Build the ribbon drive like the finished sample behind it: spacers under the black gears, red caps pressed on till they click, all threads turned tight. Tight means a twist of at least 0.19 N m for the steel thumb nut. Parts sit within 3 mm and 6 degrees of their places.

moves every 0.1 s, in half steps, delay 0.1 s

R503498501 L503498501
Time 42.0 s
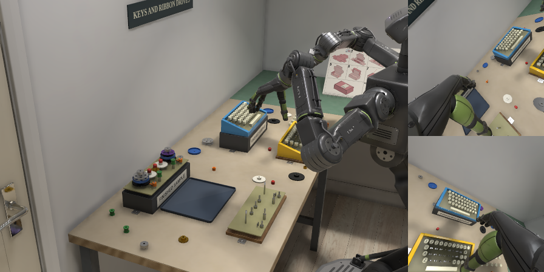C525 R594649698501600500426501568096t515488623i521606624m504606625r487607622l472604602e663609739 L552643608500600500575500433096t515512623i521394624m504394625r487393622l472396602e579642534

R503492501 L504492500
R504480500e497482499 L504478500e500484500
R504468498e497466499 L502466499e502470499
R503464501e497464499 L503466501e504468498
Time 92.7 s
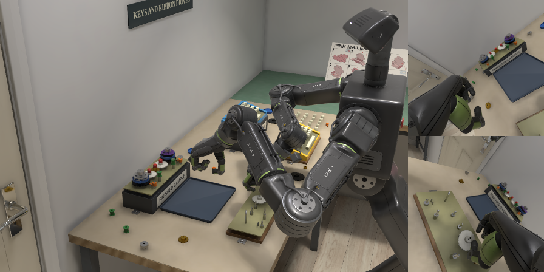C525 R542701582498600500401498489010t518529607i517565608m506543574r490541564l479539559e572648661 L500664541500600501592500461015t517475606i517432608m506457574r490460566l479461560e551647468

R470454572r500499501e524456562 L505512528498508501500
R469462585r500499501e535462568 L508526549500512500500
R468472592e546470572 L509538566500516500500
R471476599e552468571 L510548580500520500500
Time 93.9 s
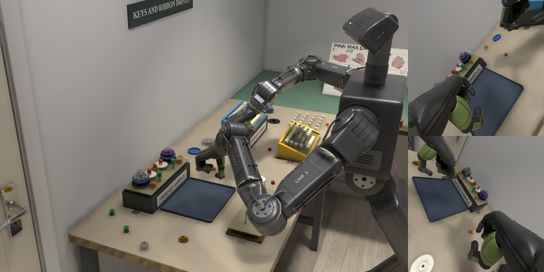C525 R529684643498600499401498489010t517529606i517565608m506543574r490540566l479539559e605629700 L505693589500600499568499426015t517475606i517432608m506457574r490460566l479461560e539671500

R517484601 L511550582502522499500
R521484600501498497500 L510540570503518501500
R527482599 L507532558501514502500
R533484597 L506522539501510502500
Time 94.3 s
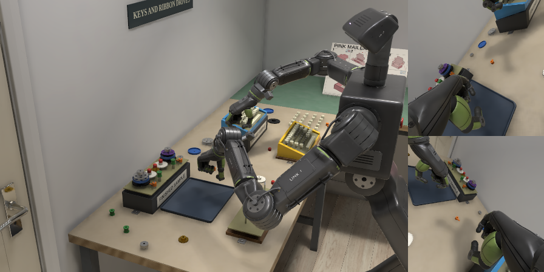C525 R532681665499600499401499489010t517529606i517565608m506543574r490540566l479539559e621626706 L507703606500600499556499417015t517475606i517432608m506457574r490460566l479461560e538676514

R537484597 L505514522502506499500
R542484593 L502506510
R546484591
R551486589e562496502 L501498497501500502500
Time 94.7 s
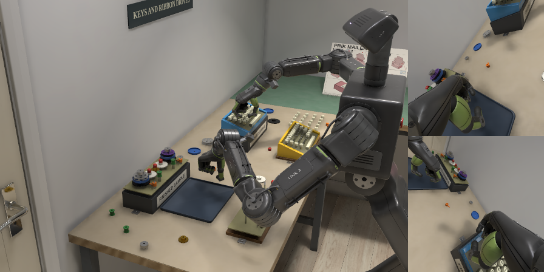C525 R540678687499600499401499489010t517529606i517565608m506543574r490540566l479539559e637626709 L507706611501600500552499415015t517475606i517432608m506457574r490460566l479461560e538677519

R555486588e558496499
R558486586502500499500e557498495
R562488580e554502494
R567486576e553502491
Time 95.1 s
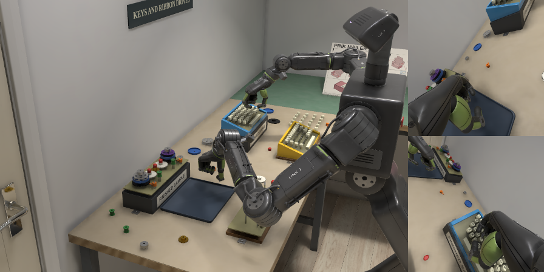C525 R552676706499600499401499489010t517529606i517565608m506543574r490540566l479539559e650625709 L507706611500600500552500415015t517475606i517432608m506457574r490460566l479461560e539677519

R571488574e550502490
R574488573e549500488
R578488567
R581490563
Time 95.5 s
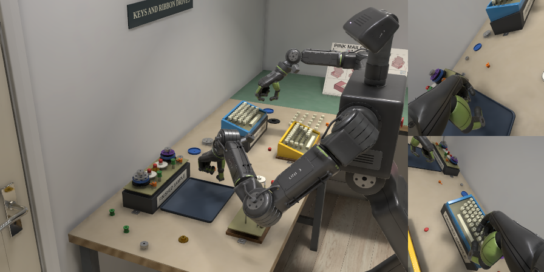C525 R568673723499600499401499489010t517529606i517565608m506543574r490540566l479539559e662626706 L507706611500600500552500415015t517475606i517432608m506457574r490460566l479461560e539677519

R584492560
R584492553
R581494548501500497500
R570498537
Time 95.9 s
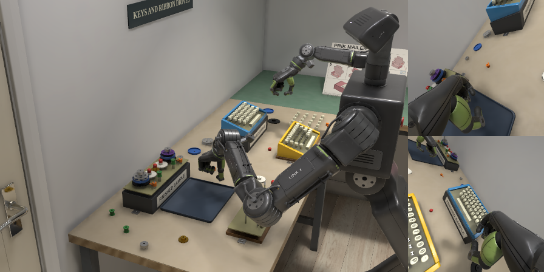C525 R586672736499600499401499489010t517529606i517565608m506543574r490540566l479539559e672625703 L507706611500600500552500415015t517475606i517432608m506457574r490460566l479461560e539677519

R557500526
R538504517
R524506510
R512504502
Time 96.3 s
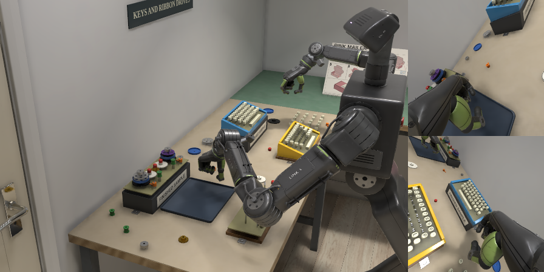C525 R596673742499600500401499489010t517529606i517565608m506543574r490540566l479539559e677625701 L507706611500600500552500415015t517475606i517432608m506457574r490460566l479461560e539677519

hold
hold
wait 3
R499496494 L500498496
Re499506503
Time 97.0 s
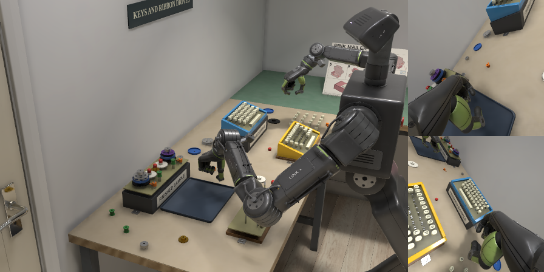C525 R597674742500600500401500489010t517529606i517565608m506543574r490540566l479539559e678625700 L507706611500600500552500415015t517475606i517432608m506457574r490460566l479461560e539677519

hold
hold
hold
hold
